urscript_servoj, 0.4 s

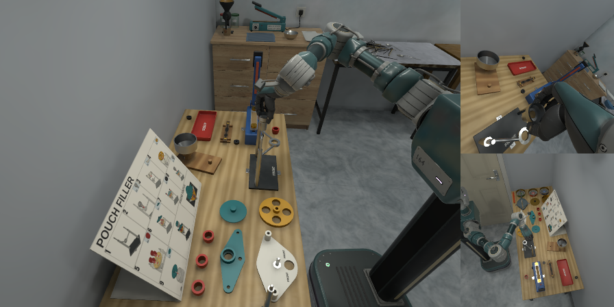R joints 117 56 -108 115 -108 109 -60, 498 -275 271, 2 -2 -100, 38 -93 2, 40, tips 15 19 124, 21 74 126, 3 74 125, -12 68 122, -28 70 109. Torso joints 632. Base. Camera 639 461 734, -3 -76 -65, -100 3 0
servoj([2.0371, 0.9715, -1.8775, 2.0127, -1.8799, 1.8994, -1.0436])
rq_move(147)
set_thumb([0.015, 0.019, 0.124])
set_index([0.021, 0.074, 0.126])
set_middle([0.003, 0.074, 0.125])
set_ring([-0.012, 0.068, 0.122])
set_little([-0.028, 0.070, 0.109])
set_torso([0.632])
set_base([0.000, 0.000, 0.0000])

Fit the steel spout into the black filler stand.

servoj([2.1224, 1.0002, -2.0522, 2.1923, -1.8513, 1.8296, -0.8955])
rq_move(187)
set_thumb([0.017, 0.040, 0.119])
set_index([0.020, 0.059, 0.123])
set_middle([0.004, 0.067, 0.123])
set_little([-0.027, 0.070, 0.109])
